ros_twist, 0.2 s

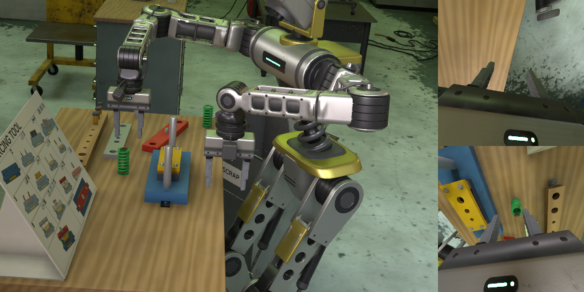R 478 -106 127, 0 0 -100, 90 -43 0, 49. L 380 280 142, 0 0 -100, -90 44 0, 68. Base. Camera 1075 1547 833, -43 -82 -38, -90 44 7

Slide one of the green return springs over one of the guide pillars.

right_twist: {linear: {x: 0.020, y: -0.062, z: -0.082}, angular: {x: 0.00, y: 0.00, z: 0.00}}
right_gripper: {position: 0.049}
left_twist: {linear: {x: 0.000, y: 0.000, z: 0.000}, angular: {x: 0.00, y: 0.00, z: 0.00}}
left_gripper: {position: 0.068}
cmd_vel: {linear: {x: 0.000, y: 0.000}, angular: {z: 0.00}}
